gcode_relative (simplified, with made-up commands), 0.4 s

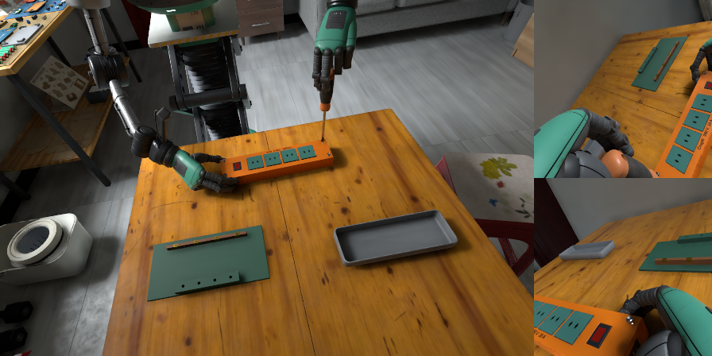R 467 48 704, -20 81 -55, 97 24 0, 68, tips 15 6 124, 24 90 125, 6 88 125, -10 43 56, -22 42 51. L 425 309 896, 5 1 -100, -88 47 -4, 24, tips 14 -27 124, 23 -65 125, 6 -67 126, -10 -43 56, -21 -38 54. Base. Camera 961 143 1237, -64 0 -77, 13 99 -10

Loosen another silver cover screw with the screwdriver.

T1 G91 G1 X0.0 Y0.0 Z0.0 A0.0 B0.0 C0.0 S53.5
T2 G91 G1 X2.6 Y-2.7 Z0.1 A0.7 B-0.1 C38.3 S9.4
